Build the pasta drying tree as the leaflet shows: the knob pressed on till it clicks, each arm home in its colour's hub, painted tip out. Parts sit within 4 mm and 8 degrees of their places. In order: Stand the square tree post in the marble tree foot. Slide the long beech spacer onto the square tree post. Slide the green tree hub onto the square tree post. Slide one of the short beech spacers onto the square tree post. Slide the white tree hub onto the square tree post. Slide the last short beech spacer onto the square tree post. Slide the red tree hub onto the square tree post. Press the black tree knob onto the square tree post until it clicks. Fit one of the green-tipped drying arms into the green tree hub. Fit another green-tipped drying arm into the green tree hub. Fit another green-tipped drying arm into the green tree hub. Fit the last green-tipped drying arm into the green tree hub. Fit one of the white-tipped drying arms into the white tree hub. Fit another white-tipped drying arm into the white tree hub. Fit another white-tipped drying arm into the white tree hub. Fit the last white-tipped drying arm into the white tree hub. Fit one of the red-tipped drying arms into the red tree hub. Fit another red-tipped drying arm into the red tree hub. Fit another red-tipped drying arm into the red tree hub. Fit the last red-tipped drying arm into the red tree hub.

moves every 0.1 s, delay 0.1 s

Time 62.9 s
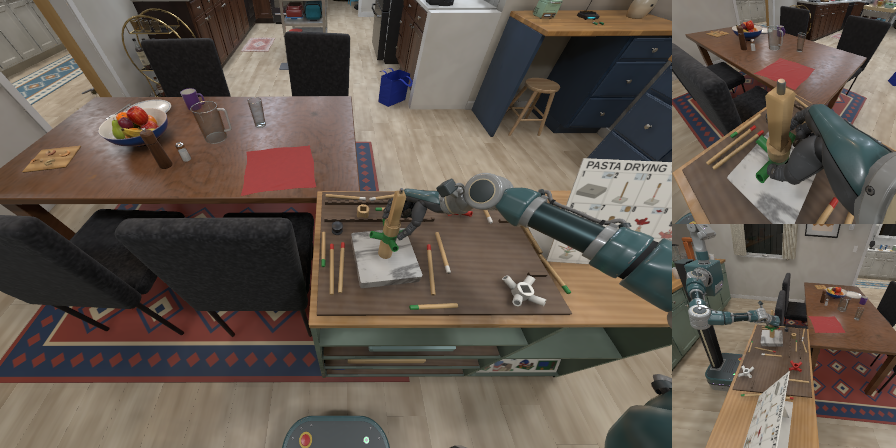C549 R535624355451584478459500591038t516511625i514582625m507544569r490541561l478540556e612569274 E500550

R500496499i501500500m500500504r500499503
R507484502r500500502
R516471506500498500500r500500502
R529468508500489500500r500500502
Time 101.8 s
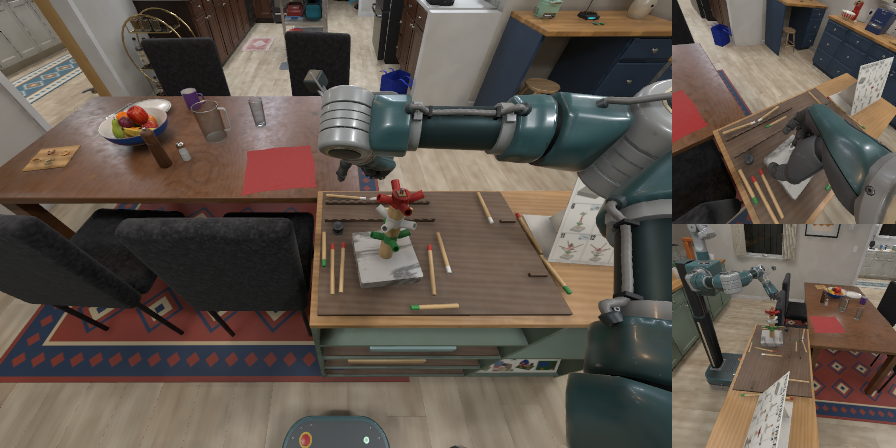C549 R509587362477592531584502555034t515513624i515580625m506544574r490540566l479539559e577537309 E500550

R491564515495511495500e466533516
R495565514496510496500e469535512
R496566514496509496500
R496564514497507497500
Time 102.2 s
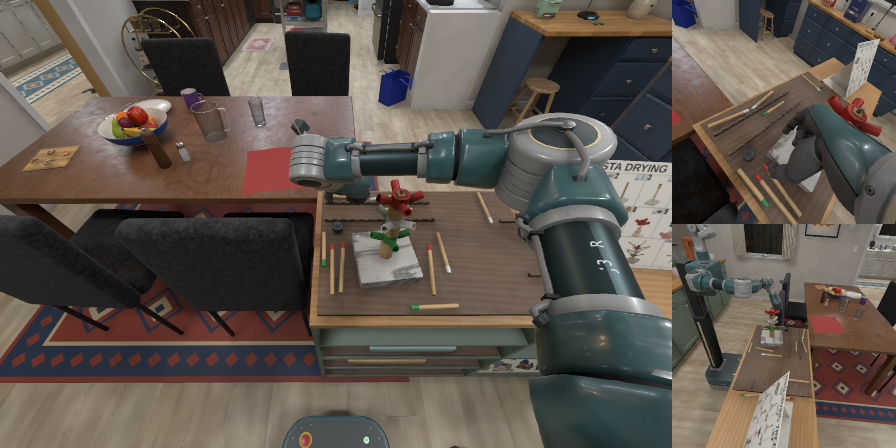C549 R504613368487596527591501541034t515513624i515580625m506544574r490540566l479539559e562550316 E500550

R496563513e475535503
R497555511500501499500
R498544509
R498529505
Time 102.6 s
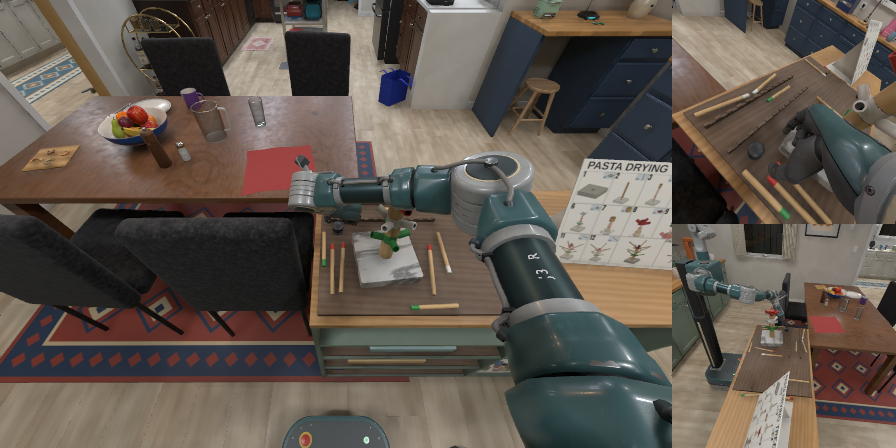C549 R503638374492597525594499535034t515513624i515580625m506544574r490540566l479539559e553564317 E500550

R499514502
hold
hold
hold
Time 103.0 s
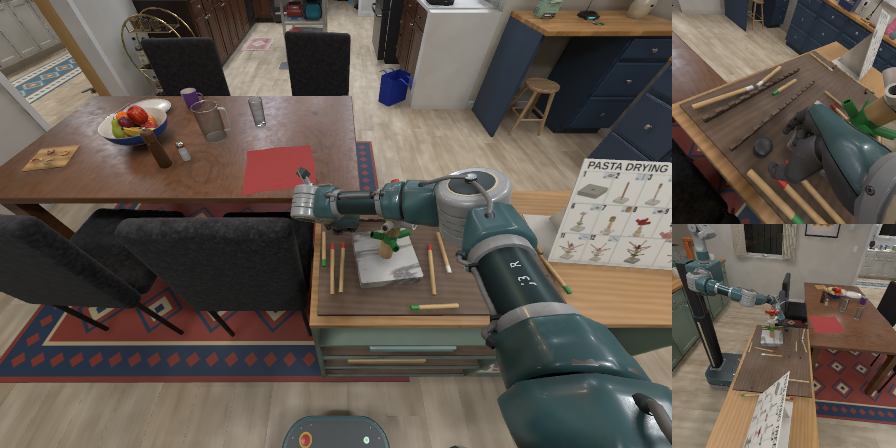C549 R503645376492597525594499535034t515513624i515580625m506544574r490540566l479539559e550569317 E500550

hold
hold
R499499499
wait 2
R497510509500500499500
R495521517
R495527516
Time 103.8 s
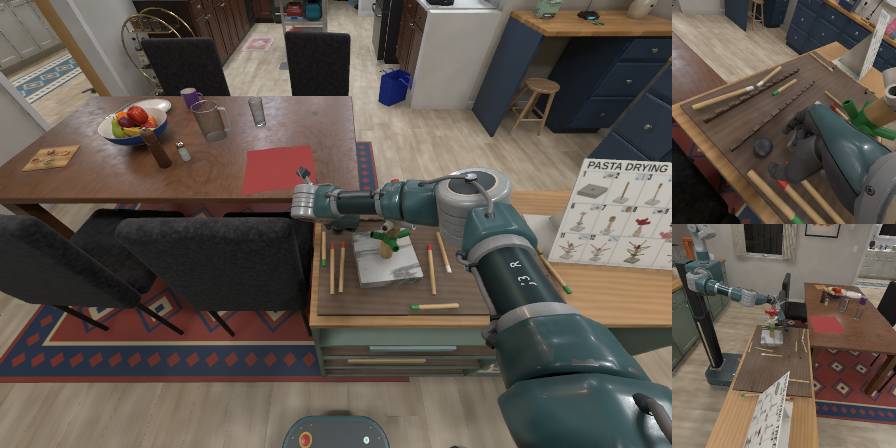C549 R503646377492597525594499535034t515513624i515580625m506544574r490540566l479539559e549570317 E500550

R497523508e483515498
R499514501e490508499
R499505499
hold
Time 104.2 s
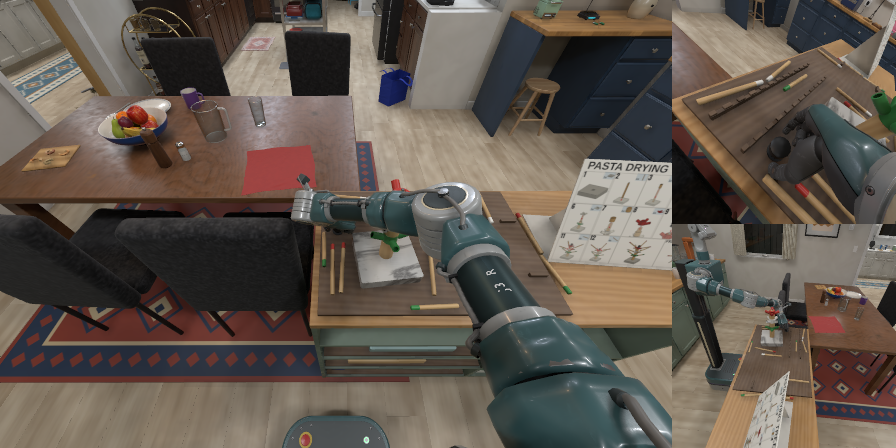C549 R502655382493597525594498535034t515513624i515580625m506544574r490540566l479539559e543575316 E500550

hold
hold
Rt500505500i500495500
hold
Ri500495500
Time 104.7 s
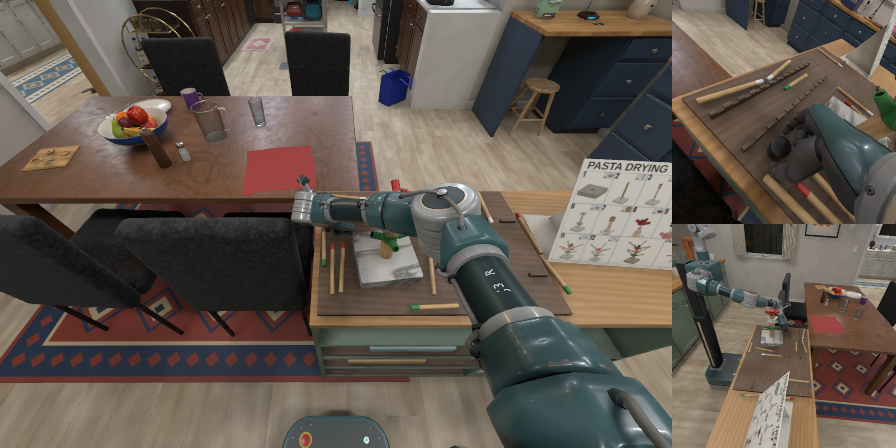C549 R502656382492597525594498535031t515515624i515578625m506544574r490540566l479539559e543575316 E500550

Rt500504500i500495500
Ri500495500
Rt500503500i500496500
Rt500504500i500496500
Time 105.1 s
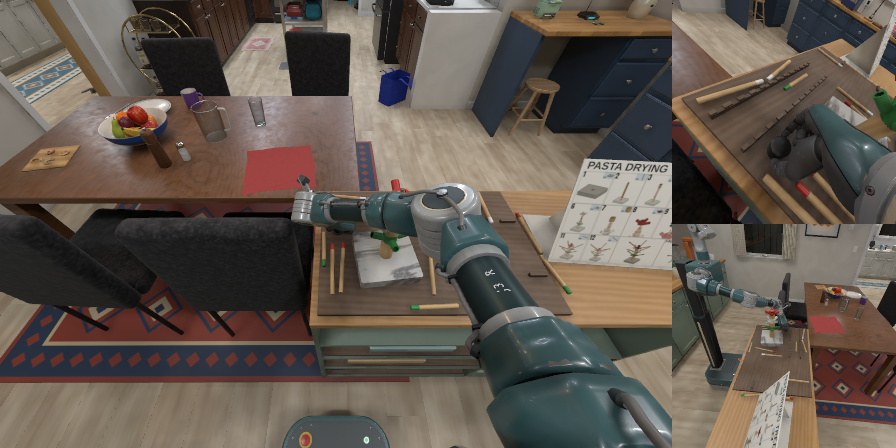C549 R502656382492597525594498535024t515519624i515572625m506544574r490540566l479539559e543575316 E500550

Ri500496500
Rt500504500i500496500
Rt500505499i501494499
Rt501520495i503480494m500500498r500500498l500500498
Rt503533488i505468487m500500497r500500497l501500497
Rt504537485i506464484m500500497
